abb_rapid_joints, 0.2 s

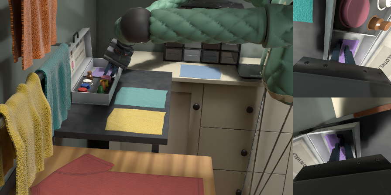R joints 95 61 -116 109 60 -52 -30, 801 -384 27, 44 1 -90, -90 -2 -44, 16. L joints 88 2 -107 86 61 -72 4, 798 -241 27, 44 1 -90, 90 2 44, 16. Torso joints 683. Base. Camera 476 1702 708, 7 -93 -37, -100 -9 4
T_ROB_R: MoveAbsJ [94.9,61.1,-116.4,108.6,60.1,-52.1,-30.5], vmax, fine, tool0;
T_ROB_R: g_MoveTo 16.3;
T_ROB_L: MoveAbsJ [88.1,2.5,-107.5,86.3,61.3,-72.1,4.1], vmax, fine, tool0;
T_ROB_L: g_MoveTo 16.1;
Set_torso [683.0];
Set_base [0.0,0.0,0.0];

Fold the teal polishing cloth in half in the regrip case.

T_ROB_R: MoveAbsJ [95.8,61.7,-116.3,109.9,60.6,-53.1,-30.6], vmax, fine, tool0;
T_ROB_L: MoveAbsJ [89.3,2.7,-107.4,87.5,62.2,-72.6,4.7], vmax, fine, tool0;
Set_torso [681.8];
